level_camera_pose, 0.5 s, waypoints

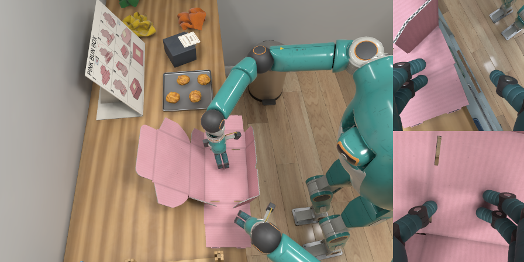R 27 1096 595, 11 99 2, 22 -1 -98, 53, tips 0 -36 145, 12 38 146, -12 30 145. L 127 1059 325, 1 91 41, 86 20 -46, 80, tips 0 49 146, 12 -48 146, -12 -48 146. Base. Camera 1115, -5 84 54, 100 5 0
R507774399511599502522499402053t500500500i500500500m500500500 L532765331501591541586520454080t500500500i500500500m500500500 B500500500

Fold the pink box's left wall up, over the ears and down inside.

R507777400513599505528501404083t500490501i500499500m500538500 L531765331501591541586520454081m500501500
